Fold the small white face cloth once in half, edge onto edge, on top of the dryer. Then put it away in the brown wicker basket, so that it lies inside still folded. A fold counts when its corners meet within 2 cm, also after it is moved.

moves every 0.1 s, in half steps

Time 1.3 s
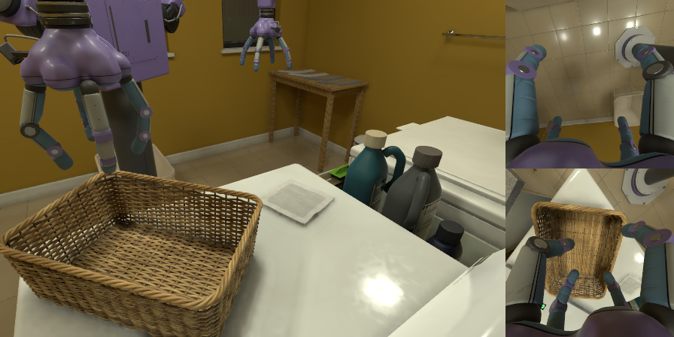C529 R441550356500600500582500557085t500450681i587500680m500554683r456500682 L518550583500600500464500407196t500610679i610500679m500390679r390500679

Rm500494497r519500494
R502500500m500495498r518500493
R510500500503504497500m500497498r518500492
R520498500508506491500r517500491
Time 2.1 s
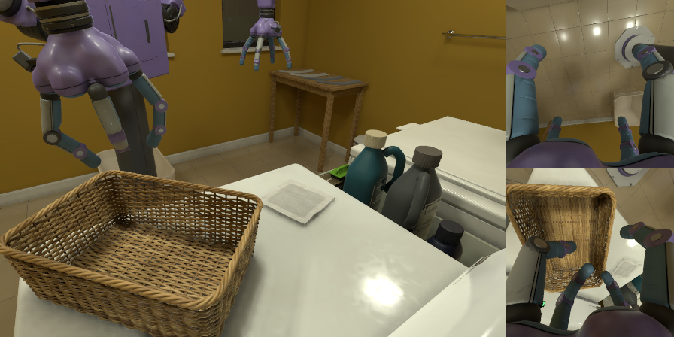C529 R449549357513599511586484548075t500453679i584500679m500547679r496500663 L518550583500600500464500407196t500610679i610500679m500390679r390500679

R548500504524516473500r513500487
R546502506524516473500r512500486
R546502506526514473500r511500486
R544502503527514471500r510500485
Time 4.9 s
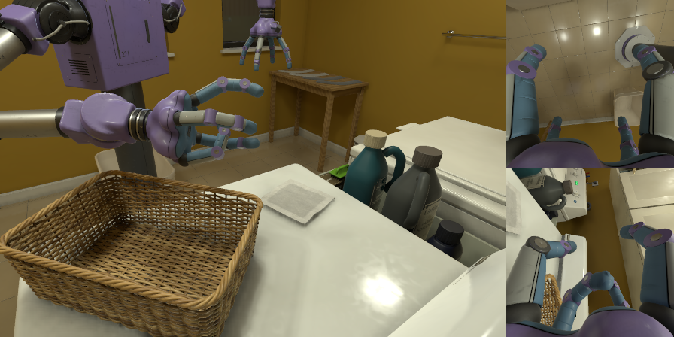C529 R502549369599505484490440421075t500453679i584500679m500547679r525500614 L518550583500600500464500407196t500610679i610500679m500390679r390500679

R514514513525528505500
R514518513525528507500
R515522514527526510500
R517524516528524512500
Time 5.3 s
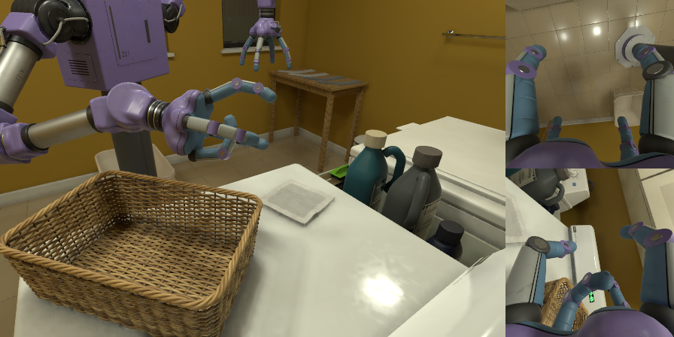C529 R504552371594513469478453415075t500453679i584500679m500547679r525500614 L518550583500600500464500407196t500610679i610500679m500390679r390500679

R519526518529522517500
R522528521529520518500
R526530524531518519500
R527532524530516521500
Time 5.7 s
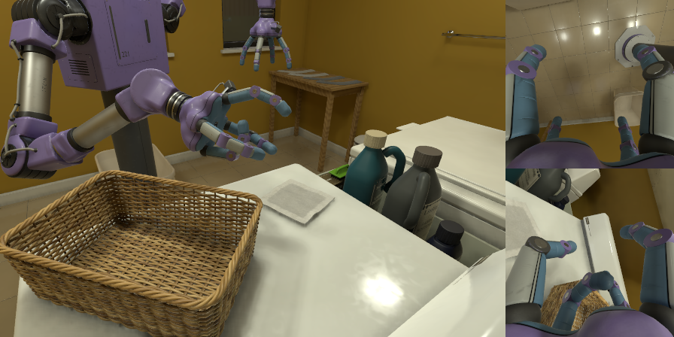C529 R509559375585533460469471410075t500453679i584500679m500547679r525500614 L518550583500600500464500407196t500610679i610500679m500390679r390500679

R529532525530516523500
R531534525530514523500
R531534525529514525500
R531534525527514524500
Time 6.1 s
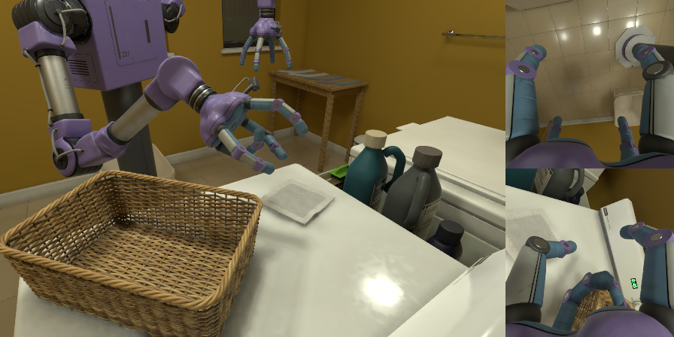C529 R514566380576552461464483408075t500453679i584500679m500547679r525500614 L518550583500600500464500407196t500610679i610500679m500390679r390500679

R533532526527516526500
R531532527527516526500
R531530527525516526500
R531530527525516526500
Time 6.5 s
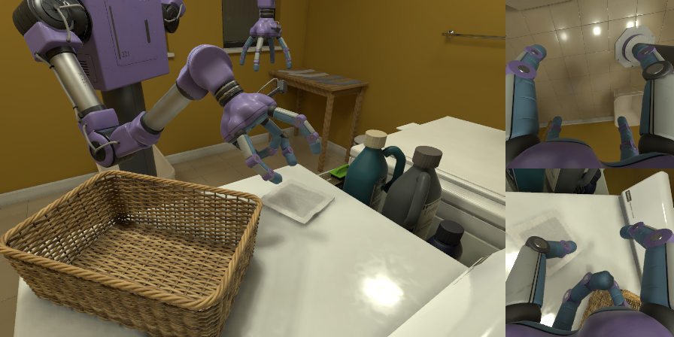C529 R520574386560572465456494410075t500453679i584500679m500547679r526500614 L518550583500600500464500407196t500610679i610500679m500390679r390500679

R532528530523518527500
R532526530523518527500
R532524531523516527500
R530524533523516527500
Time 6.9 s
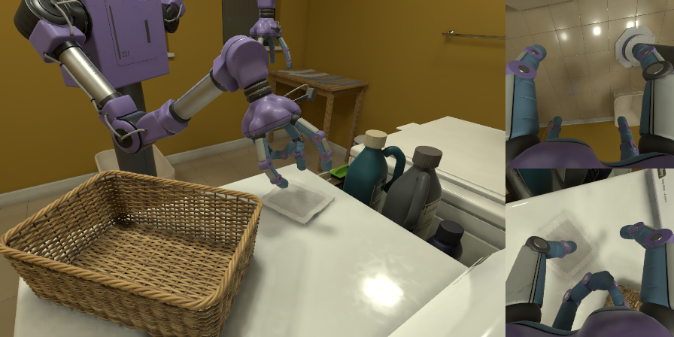C529 R526580392541587473446499416075t500453679i584500679m500547679r526500614 L518550583500600500464500407196t500610679i610500679m500390679r390500679

R527526535521518527500
R526524532519518525500
R519518525516512520500
R513512517510508512500
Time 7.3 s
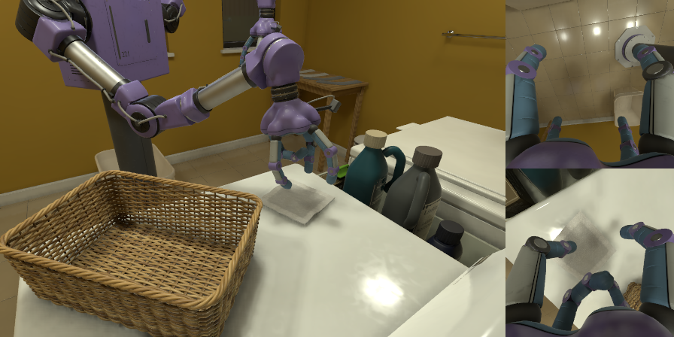C529 R531586400519597483435500424075t500453679i584500679m500547679r526500614 L518550583500600500464500407196t500610679i610500679m500390679r390500679

R505506507505504505500
hold
hold
R500500500
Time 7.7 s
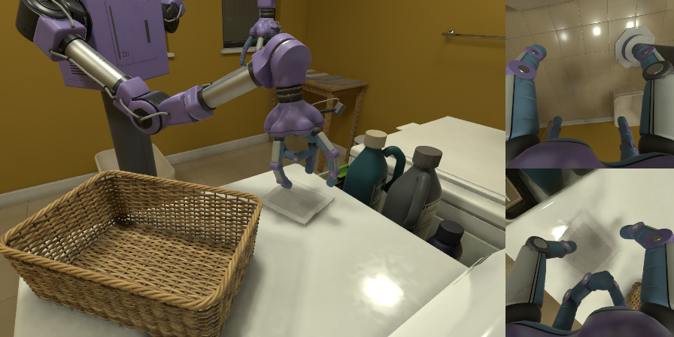C529 R532587401517597485434500425075t500453679i584500679m500547679r526500614 L518550583500600500464500407196t500610679i610500679m500390679r390500679

hold
R500508500
R500518500
R500538500500498500500
R500556500500496500500
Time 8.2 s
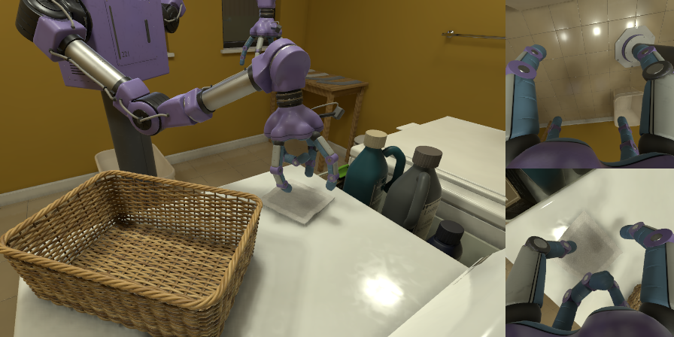C529 R532589401517597485434500425075t500453679i584500679m500547679r526500614 L518550583500600500464500407196t500610679i610500679m500390679r390500679

R500560500
R500546500
R500530500
R500522500
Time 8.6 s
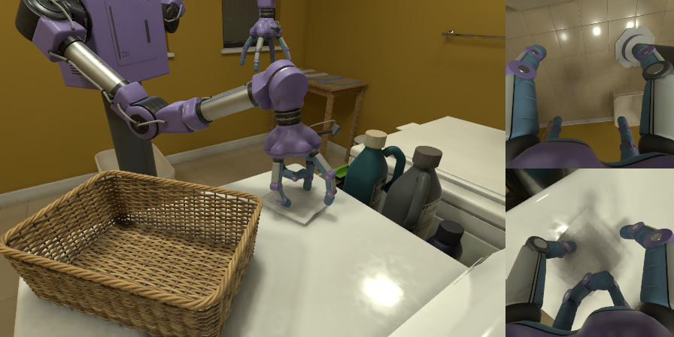C529 R532600401517598486435500424075t500453679i584500679m500547679r526500614 L518550583500600500464500407196t500610679i610500679m500390679r390500679

R500514500
hold
hold
hold
Rt500515500m500492502
